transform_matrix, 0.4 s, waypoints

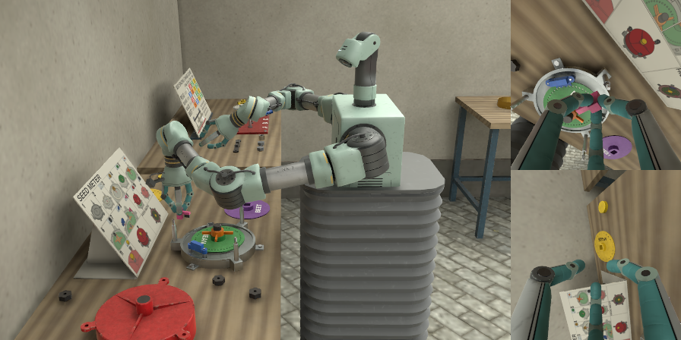R 557 -355 235, 79 -21 -58, -35 61 -71, 38, tips 0 -27 147, 23 14 146, -23 13 146. L 588 48 147, 0 1 -100, 97 -26 0, 10, tips 0 12 146, 11 -6 146, -13 -7 146. Base. Camera 255 1487 844, 6 -93 -37, -100 -5 -3
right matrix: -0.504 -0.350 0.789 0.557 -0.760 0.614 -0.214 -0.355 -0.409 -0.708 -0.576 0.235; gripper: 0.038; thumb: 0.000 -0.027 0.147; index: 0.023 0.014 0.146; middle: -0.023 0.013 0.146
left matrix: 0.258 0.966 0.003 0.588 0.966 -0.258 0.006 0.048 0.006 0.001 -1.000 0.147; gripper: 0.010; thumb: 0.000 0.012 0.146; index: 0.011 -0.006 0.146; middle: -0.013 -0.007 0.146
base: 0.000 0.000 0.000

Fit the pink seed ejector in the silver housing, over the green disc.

right matrix: -0.504 -0.350 0.790 0.557 -0.761 0.613 -0.214 -0.355 -0.409 -0.709 -0.575 0.234; gripper: 0.037; thumb: 0.000 -0.027 0.146
left matrix: 0.802 0.598 0.004 0.536 0.598 -0.802 0.002 -0.029 0.004 0.000 -1.000 0.121; gripper: 0.000; thumb: 0.000 -0.002 0.138; index: -0.009 0.003 0.134; middle: 0.008 0.002 0.133
base: 0.000 0.000 -0.001
